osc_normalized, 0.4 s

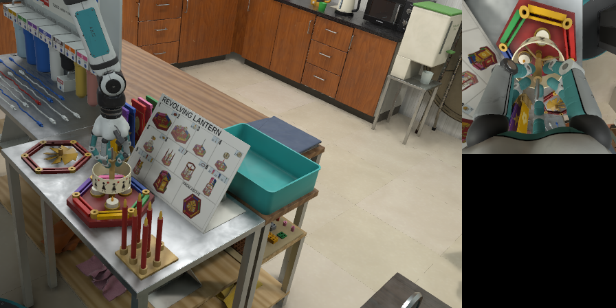R 453 -201 967, 1 0 -100, -24 97 0, 32, tips 0 -24 146, 23 -7 146, 14 20 146, -14 20 147, -23 -7 146. Base. Camera -258 -1159 1715, 70 51 -50, 65 -75 14

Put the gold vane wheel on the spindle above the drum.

[0.011, 0.028, 0.338, 0.000, 0.000, 0.000, 0.59, 0.000, 0.000, 0.000, 0.000, 0.000, 0.000, 0.000, 0.000, 0.000, 0.000, 0.000, 0.000, 0.000, 0.000, 0.000, 0.000, 0.000, 0.000]
